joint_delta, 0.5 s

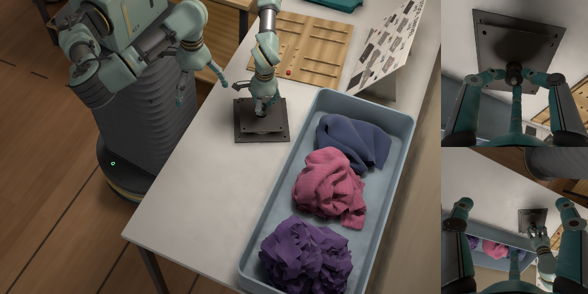R joints 116 38 -85 102 -114 133 110, 444 -183 1116, 0 0 -100, 0 100 0, 142, tips 0 -82 147, 71 41 147, -71 41 147. L joints 100 9 -114 77 -99 84 -159, 555 23 866, 0 0 -100, -95 30 0, 30, tips 0 22 146, 18 -15 146, -22 -6 146. Torso joints 312. Base. Camera 987 -871 2110, -31 46 -83, 84 54 -2

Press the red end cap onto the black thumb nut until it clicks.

R500499500500500500500500 L546554504547510528564506t500503500i503501500m499496500 B500500500
